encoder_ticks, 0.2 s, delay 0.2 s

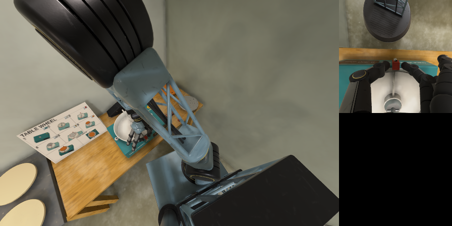R joints -56 25 -32 137 31 37 -112, 380 196 886, -23 0 -97, -32 94 7, 29, tips 0 -27 175, 30 112 167, 0 26 178, -30 117 163. Torso joints 485. Camera 7 174 1626, 54 -23 -81, -40 -92 0
1415,2335,1685,3610,2401,2474,776,29,0,-27,175,30,112,167,0,26,178,-30,117,163,485

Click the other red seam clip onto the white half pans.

1390,2304,1641,3607,2379,2491,812,30,0,-28,175,30,125,157,0,26,178,-30,124,157,485
